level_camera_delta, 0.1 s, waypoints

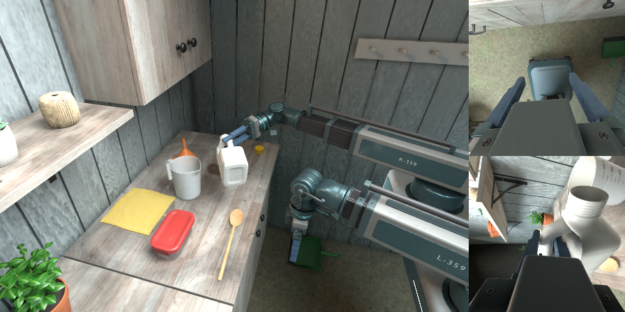R -26 508 848, -81 27 -52, 20 96 19, 25. L 185 682 539, -1 100 0, 27 0 96, 80. Camera 1632, 0 55 83, 100 0 0

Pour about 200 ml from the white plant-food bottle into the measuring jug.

R457498470498483500475 L500500500500500499500
